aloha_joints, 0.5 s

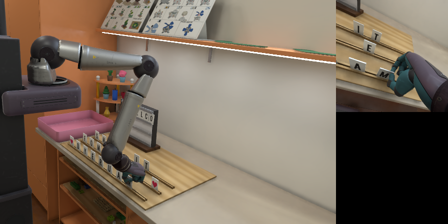R joints 26 96 -19 106 -39 -73 22, 347 -142 49, 11 23 -97, 99 -9 9, 0, tips 18 38 106, 20 52 107, 7 43 72, -10 40 63, -21 39 57. Torso joints 964. Base. Camera -298 -1041 696, 64 71 -28, 75 -65 8
[0.446, 1.679, -0.331, 1.851, -0.677, -1.278, 0.378, 0.00, 0.018, 0.038, 0.106, 0.020, 0.052, 0.107, 0.007, 0.043, 0.072, -0.010, 0.040, 0.063, -0.021, 0.039, 0.057, 0.964, 0.000, 0.000, 0.000]

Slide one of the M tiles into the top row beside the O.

[0.362, 1.430, -0.338, 2.057, -0.693, -1.237, 0.418, 0.00, 0.019, 0.053, 0.096, 0.022, 0.038, 0.098, 0.007, 0.043, 0.066, -0.010, 0.041, 0.058, -0.021, 0.040, 0.053, 0.963, 0.000, 0.000, 0.000]
